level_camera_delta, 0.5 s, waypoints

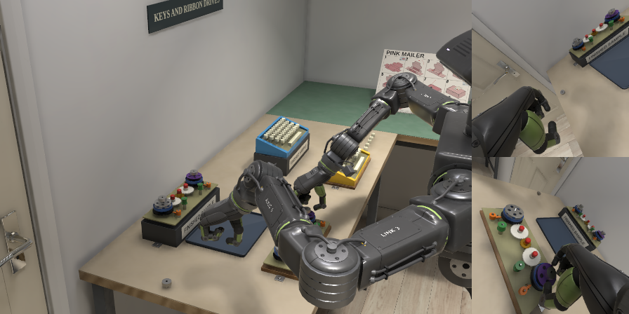R 212 799 1376, 1 100 1, -99 1 -13, 21, tips 17 21 106, 17 72 108, 7 43 74, -10 41 65, -21 39 59. L -32 686 1033, 0 100 0, 92 0 -39, 11, tips 17 -28 106, 18 -66 108, 6 -43 74, -10 -40 66, -21 -39 59. Base. Camera 1687, 0 41 91, 100 0 0

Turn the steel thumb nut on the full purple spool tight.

R497499501499441500499t501499501i500501500m500500499r500499501l500500501 L500501499500500500501t500501500i500500500m500500500r500500500l501500500
